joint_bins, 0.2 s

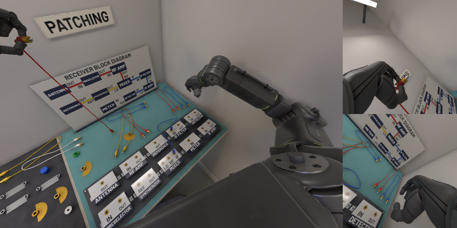R joints 38 62 -31 122 50 -81 25, 501 -287 1053, 4 -17 -99, 97 26 0, 12, tips 15 22 91, 14 57 92, 5 37 62, -8 34 56, -18 32 50. L joints 134 69 -109 122 75 -27 40, 519 160 1340, 56 -39 -73, -60 42 -68, 1, tips 15 -28 90, 16 -47 91, 5 -38 53, -9 -36 47, -19 -35 43. Torso joints 788. Base. Head -22 51. Camera 124 -28 1453, 58 -23 -78, -37 -93 0

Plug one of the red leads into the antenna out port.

128 128 128 128 128 128 128 41 128 128 128 128 128 128 128 128 128 128 128 128 128 128 128 126 129 127 129 127 127 128 0 128 128 128 128 128 128 128 128 128 128 128 128 128 128 128 128 128 128 128 128 128
